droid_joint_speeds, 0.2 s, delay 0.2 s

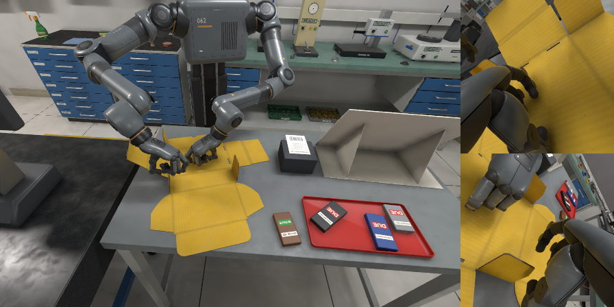R joints 29 69 -37 100 91 -49 -55, 594 -288 76, 25 -8 -96, 31 95 1, 28, tips 18 16 107, 27 77 109, 6 44 75, -13 40 66. L joints 45 14 -63 85 56 -55 -16, 489 -162 2, 0 -1 -100, -12 99 -1, 28, tips 17 -16 108, 27 -77 109, 6 -44 75, -13 -41 67. Torso joints 716. Base. Camera 1089 -255 584, -71 24 -66, 30 95 3

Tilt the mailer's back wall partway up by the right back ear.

[-0.04, -0.07, -0.06, -0.04, -0.12, 0.10, 0.03, 0.79, 0.000, 0.007, 0.000, -0.003, -0.012, 0.000, 0.000, 0.000, 0.000, 0.000, 0.000, 0.000, 0.00, 0.00, 0.00, 0.00, -0.01, 0.00, 0.01, 0.65, 0.000, 0.000, 0.000, 0.000, 0.000, 0.000, 0.000, 0.000, 0.000, 0.000, 0.000, 0.000, 0.000, 0.000, 0.000, 0.00]
